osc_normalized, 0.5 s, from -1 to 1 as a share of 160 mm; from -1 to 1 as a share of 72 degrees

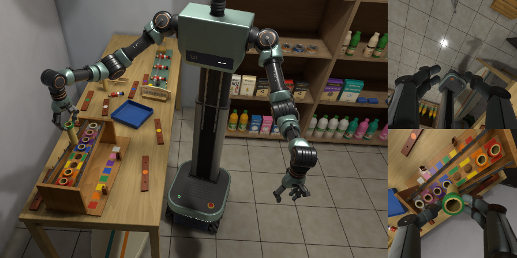R 542 -525 335, -1 3 -100, 93 -37 -2, 34, tips 0 -26 145, 12 26 147, -12 25 147. L 590 453 291, 0 1 -100, 58 -82 -1, 45, tips 0 31 145, 12 -30 146, -12 -31 147. Base. Camera 1367 258 1260, -72 -18 -67, -29 96 5

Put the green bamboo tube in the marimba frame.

[0.164, 0.154, -0.247, -0.020, -0.001, -0.091, 0.70, 0.000, 0.000, 0.000, 0.000, 0.000, 0.000, 0.000, 0.000, 0.000, 0.001, 0.005, -0.002, 0.000, 0.000, 0.000, 0.29, 0.000, 0.000, 0.000, 0.000, 0.000, 0.000, 0.000, 0.000, 0.000, 0.000, 0.000, 0.000]
